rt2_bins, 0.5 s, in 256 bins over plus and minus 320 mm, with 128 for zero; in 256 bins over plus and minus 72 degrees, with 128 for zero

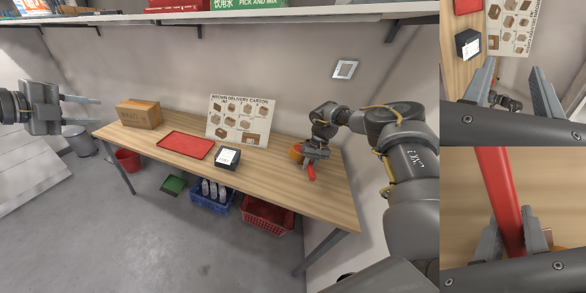R 509 -600 65, -12 9 -99, 53 85 1, 22. L 606 189 430, 59 -69 -42, 28 -32 91, 41. Base. Head -17 38. Camera 133 -26 609, 76 -23 -61, -30 -96 0

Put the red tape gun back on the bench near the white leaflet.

0 128 128 111 126 128 128 128 128 128 128 128 128 128 161 128 128 128 128 128
